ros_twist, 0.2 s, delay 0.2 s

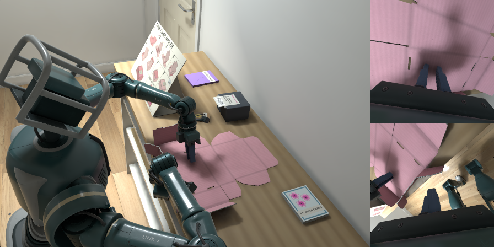R 322 -78 94, 19 35 -92, -55 -74 -39, 0. L 497 98 19, 0 -32 -95, -4 -95 32, 19. Base. Camera 19 -806 989, 35 70 -62, 91 -42 4

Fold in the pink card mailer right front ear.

right_twist: {linear: {x: 0.003, y: 0.001, z: -0.002}, angular: {x: 0.00, y: 0.00, z: 0.00}}
right_gripper: {position: 0.000}
left_twist: {linear: {x: 0.000, y: 0.000, z: 0.000}, angular: {x: 0.00, y: 0.00, z: 0.00}}
left_gripper: {position: 0.020}
cmd_vel: {linear: {x: 0.000, y: 0.000}, angular: {z: 0.00}}
